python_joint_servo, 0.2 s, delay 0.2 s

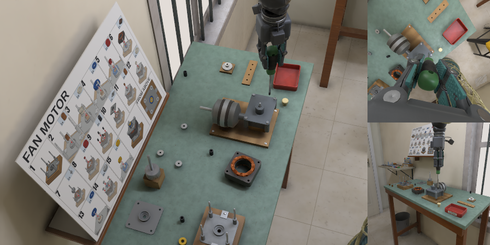R joints 107 49 75 119 -81 -83 -54, 636 -164 257, -1 0 -100, -85 -52 0, 31. Torso joints 717. Camera 446 786 1278, 27 -53 -80, -93 -34 -9
arm.servo_j([1.866, 0.859, 1.307, 2.077, -1.414, -1.447, -0.934])
arm.gripper.move(0.031)
torso.move(0.717)

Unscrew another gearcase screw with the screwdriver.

arm.servo_j([1.896, 0.839, 1.259, 2.046, -1.407, -1.418, -0.104])
arm.gripper.move(0.020)
